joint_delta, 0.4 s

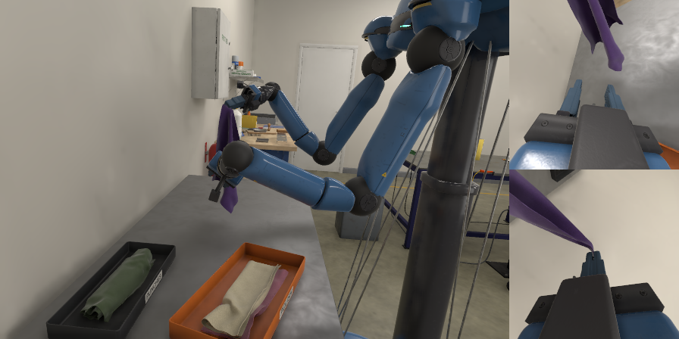R joints 13 19 122 60 -84 -165, 595 -139 408, 63 74 -23, -38 56 74, 2. L joints 8 14 99 59 -89 -105, 579 91 206, 33 -82 -47, -82 0 -57, 45. Torso joints 756. Base. Camera 414 1003 469, 7 -97 -24, -100 -8 5

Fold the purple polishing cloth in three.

R524536419620451493498 B500500500
